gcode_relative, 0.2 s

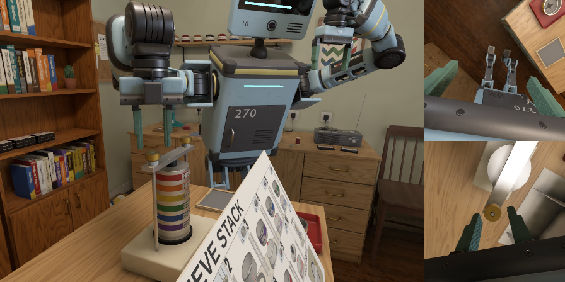R 569 -460 295, 0 0 -100, 1 100 0, 41. L 340 136 455, 0 0 -100, 0 -100 0, 110. Base. Camera 1064 -498 421, -92 29 -25, 30 95 2

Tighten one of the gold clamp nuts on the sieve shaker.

T1 G91 G1 X-9.9 Y8.2 Z8.1 A0.1 B0.1 C17.8 S40.9
